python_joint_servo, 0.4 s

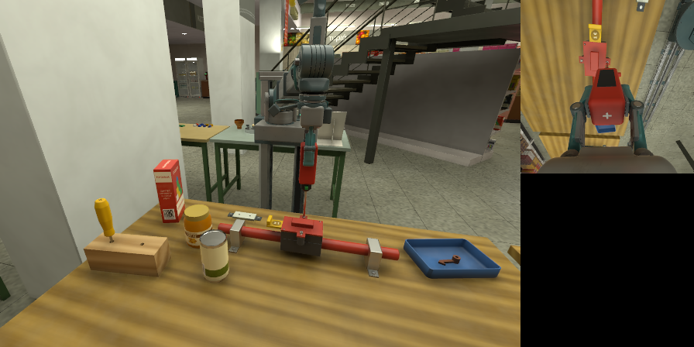R joints -15 101 191 193 0 -101 -82, 849 211 276, 0 1 -100, -99 -12 0, 41. Torso joints 700. Base. Camera 1471 239 485, -89 -23 -39, -24 97 0
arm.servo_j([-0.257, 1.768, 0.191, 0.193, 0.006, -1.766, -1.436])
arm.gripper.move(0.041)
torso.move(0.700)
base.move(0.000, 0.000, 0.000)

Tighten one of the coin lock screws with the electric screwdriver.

arm.servo_j([-0.258, 1.755, 0.191, 0.192, 0.003, -1.759, -1.434])
arm.gripper.move(0.032)
